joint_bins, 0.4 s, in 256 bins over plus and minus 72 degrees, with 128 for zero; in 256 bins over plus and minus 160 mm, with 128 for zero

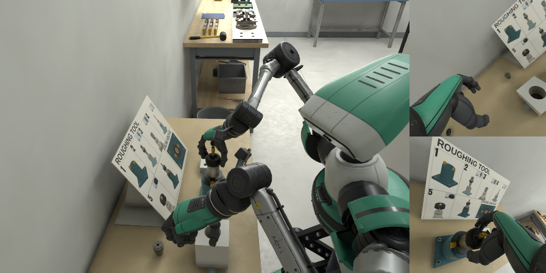R joints 153 32 -113 118 -84 92 -69, 454 -99 1052, 1 0 -100, 81 -58 1, 57, tips 15 11 125, 23 83 125, 7 83 125, -10 41 66, -21 39 59. L joints 110 69 -58 117 86 -96 39, 470 256 1116, 0 0 -100, -99 11 0, 61, tips 15 -9 124, 24 -84 125, 7 -85 125, -10 -40 66, -21 -39 59. Torso joints 179. Base. Camera 403 663 1652, 8 -83 -56, -100 -9 -2

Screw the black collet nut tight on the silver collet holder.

118 160 137 139 121 92 44 152 128 128 128 128 128 128 128 128 128 128 127 128 128 128 129 128 128 128 128 128 128 128 161 128 128 128 128 128 128 128 128 128 128 128 128 128 128 128 128 128 128 128
